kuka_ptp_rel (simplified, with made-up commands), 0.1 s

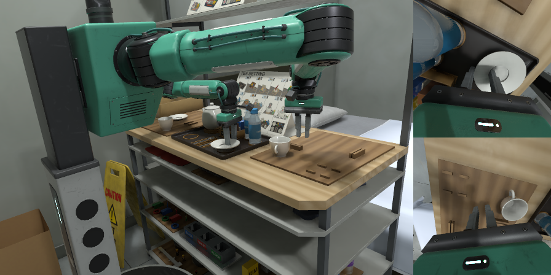R joints 102 67 -116 111 89 -75 22, 518 -387 111, 0 0 -100, -36 93 0, 16. L joints 67 9 -87 98 -113 92 9, 474 -80 34, 0 0 -100, -98 -20 0, 35. Torso joints 693. Base. Camera -306 -942 427, 58 76 -30, 78 -63 -8

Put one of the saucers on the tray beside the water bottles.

L: PTP_REL {A1 -0.03, A2 -0.47, A3 -0.01, A4 -0.81, A5 0.43, A6 0.43, A7 0.22}
L: GRIP(25.1)
